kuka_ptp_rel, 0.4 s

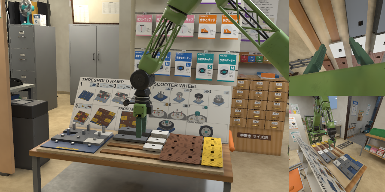R joints 6 41 113 0 26 -7, 789 -79 81, 1 0 -100, 1 -100 0, 70. Torso joints 586. Base. Camera 491 1097 478, 23 -95 -19, -97 -24 3

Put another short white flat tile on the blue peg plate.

PTP_REL {A1 -0.17, A2 -1.65, A3 9.16, A4 -0.01, A5 -7.46, A6 0.19}
